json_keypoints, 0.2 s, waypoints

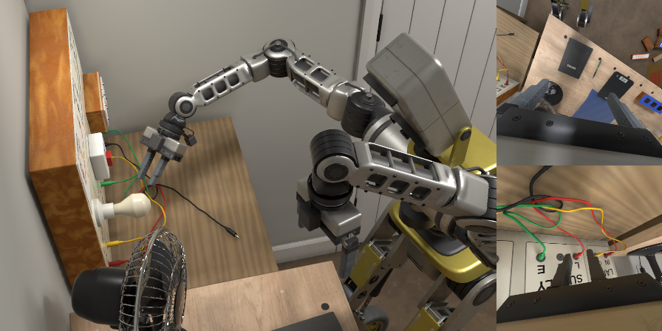R 531 -467 112, 70 30 -65, -40 92 0, 28. L 437 162 472, 0 0 -100, 0 100 0, 110. Base. Camera 870 705 1367, -33 -61 -72, -87 50 -2
{"right": {"points": [447.3, -502.7, 190.4, 540.3, -489.0, 112.1, 521.2, -444.7, 112.0]}, "left": {"points": [436.4, 162.4, 592.1, 436.4, 227.3, 472.1, 436.6, 97.3, 472.2]}, "base": [0.0, 0.0, 0.000]}

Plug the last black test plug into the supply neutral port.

{"right": {"points": [433.3, -491.8, 189.4, 522.9, -462.9, 111.1, 496.6, -422.3, 111.0]}}
